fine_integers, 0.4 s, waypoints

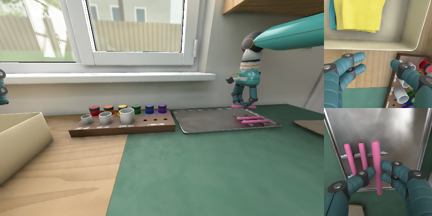R 559 -456 69, 0 -12 -99, 99 -10 1, 7, tips 0 -13 145, 12 12 146, -12 11 147. L 446 264 163, 17 -1 -98, 98 0 17, 42, tips 0 30 145, 12 -29 147, -12 -29 147. Base. Head -12 22. Camera 199 -19 232, 91 -19 -37, -21 -98 0
55916,-45573,6860,22627,20429,-1319,686,0,-1256,14509,1152,1160,14648,-1151,1120,14657,44638,26446,16287,21285,21233,1789,4204,0,3021,14533,1151,-2914,14657,-1152,-2873,14685,0,0,0,-2094,3835

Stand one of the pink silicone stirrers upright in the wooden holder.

55981,-41269,8509,24301,20055,941,0,0,-653,14274,1151,731,14524,-1151,773,14508,44641,26429,16346,21281,21226,1799,4177,0,3005,14527,1152,-2964,14674,-1152,-2863,14691,-5,25,1,-2086,3853
